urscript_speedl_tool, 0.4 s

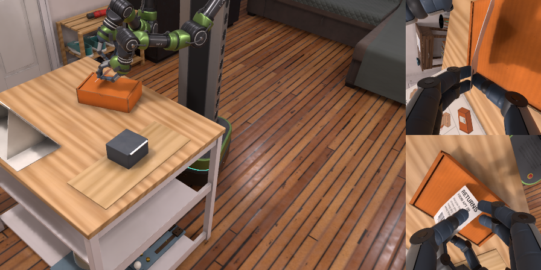R -367 864 1589, 0 100 0, 86 0 51, 13, tips 0 -15 146, 12 14 147, -12 14 147. L -387 904 1495, -76 62 20, 60 79 -15, 0, tips 0 5 145, 12 -8 146, -12 -8 146. Base. Camera 1051, 4 63 78, 100 -6 0

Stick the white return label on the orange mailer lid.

speedl(in_tool([-0.036, -0.035, 0.082, 0.00, 0.00, 0.00]), a=5) # right
rq_move(228) # right
set_thumb([0.000, 0.000, 0.000]) # right
set_index([0.000, 0.000, 0.000]) # right
set_middle([0.000, 0.000, 0.000]) # right
speedl(in_tool([0.001, 0.085, 0.005, 0.00, 0.00, 0.00]), a=5) # left
rq_move(254) # left
set_thumb([0.000, 0.000, 0.000]) # left
set_index([0.000, 0.000, 0.000]) # left
set_middle([0.000, 0.000, 0.000]) # left
set_base([0.000, 0.000, 0.000])
